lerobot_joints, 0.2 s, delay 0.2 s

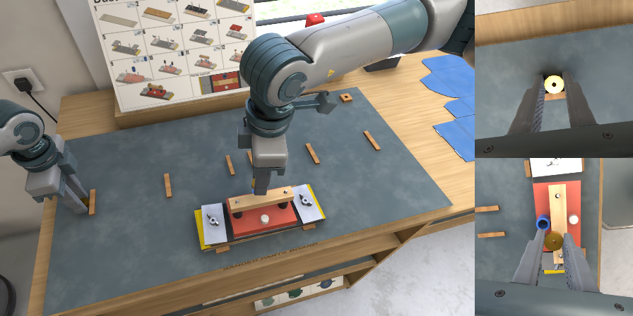R joints 87 18 -91 122 -94 89 -152, 445 1 156, 1 1 -100, -97 24 -1, 26. L joints 82 59 -102 100 82 -72 -47, 576 393 34, 0 0 -100, 100 0 0, 27. Torso joints 768. Base. Camera 161 124 632, 59 -16 -79, -26 -96 0
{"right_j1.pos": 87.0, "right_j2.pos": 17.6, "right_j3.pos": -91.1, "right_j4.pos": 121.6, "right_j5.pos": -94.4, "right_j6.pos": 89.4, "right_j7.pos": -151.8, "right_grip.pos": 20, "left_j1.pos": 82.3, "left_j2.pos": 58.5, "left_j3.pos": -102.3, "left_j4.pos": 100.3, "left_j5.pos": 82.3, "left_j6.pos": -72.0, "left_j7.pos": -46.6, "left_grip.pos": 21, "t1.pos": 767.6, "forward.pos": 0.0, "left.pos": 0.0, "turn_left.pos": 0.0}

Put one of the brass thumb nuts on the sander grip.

{"right_j1.pos": 86.1, "right_j2.pos": 22.5, "right_j3.pos": -91.9, "right_j4.pos": 125.3, "right_j5.pos": -95.1, "right_j6.pos": 89.3, "right_j7.pos": -155.9, "right_grip.pos": 11, "left_j1.pos": 82.3, "left_j2.pos": 58.6, "left_j3.pos": -102.3, "left_j4.pos": 100.2, "left_j5.pos": 82.4, "left_j6.pos": -71.9, "left_j7.pos": -46.7, "left_grip.pos": 12, "t1.pos": 767.7, "forward.pos": 0.0, "left.pos": 0.1, "turn_left.pos": 0.0}
